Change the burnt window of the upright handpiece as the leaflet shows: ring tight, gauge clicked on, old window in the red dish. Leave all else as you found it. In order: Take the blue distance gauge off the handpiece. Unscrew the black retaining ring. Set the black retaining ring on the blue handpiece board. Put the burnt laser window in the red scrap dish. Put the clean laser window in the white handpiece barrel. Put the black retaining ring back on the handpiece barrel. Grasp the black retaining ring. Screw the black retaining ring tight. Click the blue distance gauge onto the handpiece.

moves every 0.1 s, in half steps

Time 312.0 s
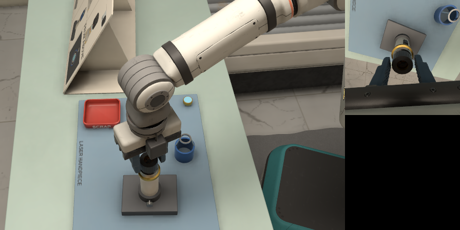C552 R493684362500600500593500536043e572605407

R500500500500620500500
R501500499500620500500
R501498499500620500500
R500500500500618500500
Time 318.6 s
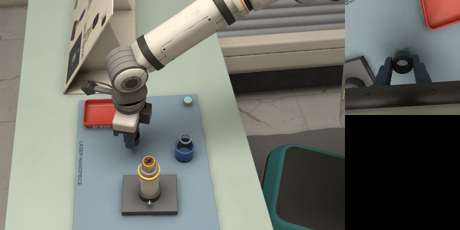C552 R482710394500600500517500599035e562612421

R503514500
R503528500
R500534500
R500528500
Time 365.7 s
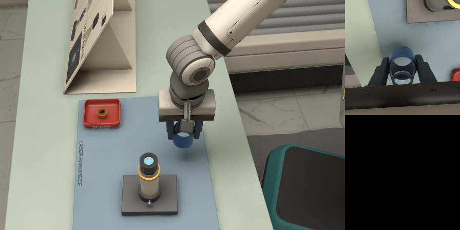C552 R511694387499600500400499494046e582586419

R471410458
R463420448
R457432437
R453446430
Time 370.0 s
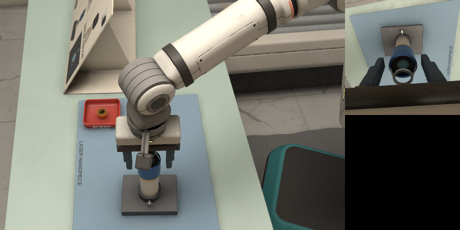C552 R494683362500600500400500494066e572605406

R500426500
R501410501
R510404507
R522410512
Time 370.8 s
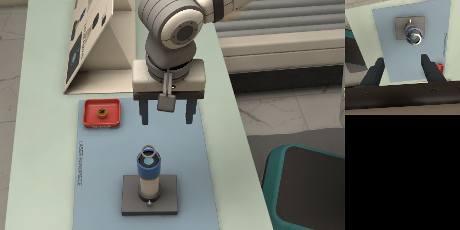C552 R502654367500600500400500494066e582589412

hold
R504498501
hold
hold
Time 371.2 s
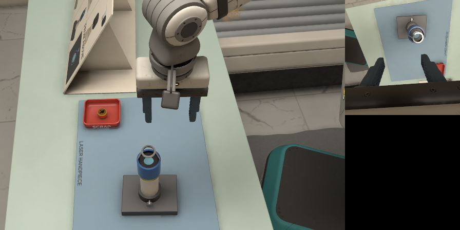C552 R503654367500600500400500494066e584587413

hold
hold
hold
hold
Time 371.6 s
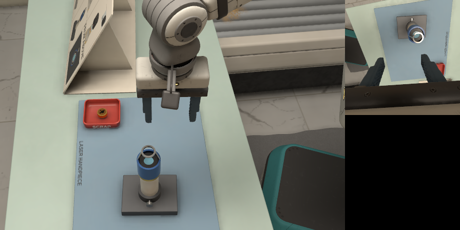C552 R503654367500600500400500494066e584587413

done
